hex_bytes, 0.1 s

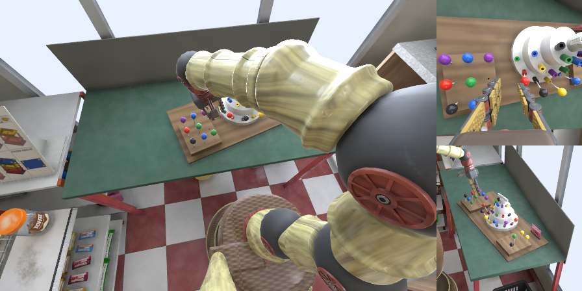R -7 550 447, 19 93 30, 89 -30 35, 34. Camera 721, 0 88 47, 100 0 0

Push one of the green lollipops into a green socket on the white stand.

8347167F28B27977F9BD7
